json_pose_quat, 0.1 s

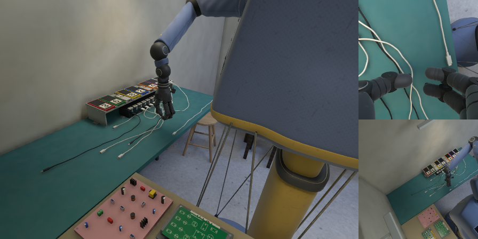R 533 -147 81, -1 1 -100, -93 38 2, 19, tips 0 -21 159, 15 20 160, -15 20 160. Base. Camera -7 686 629, 40 -77 -49, -87 -49 5
{"arm": {"position": [0.533, -0.147, 0.081], "rotation": [0.004, 0.558, -0.830, -0.007], "gripper": 0.019, "thumb": [0.000, -0.021, 0.159], "index": [0.015, 0.020, 0.160], "middle": [-0.015, 0.020, 0.160]}, "base": [0.000, 0.000, 0.000]}

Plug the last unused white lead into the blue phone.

{"arm": {"position": [0.495, -0.147, 0.069], "rotation": [0.005, 0.642, -0.767, -0.007], "thumb": [0.000, -0.022, 0.159], "index": [0.015, 0.021, 0.160]}}
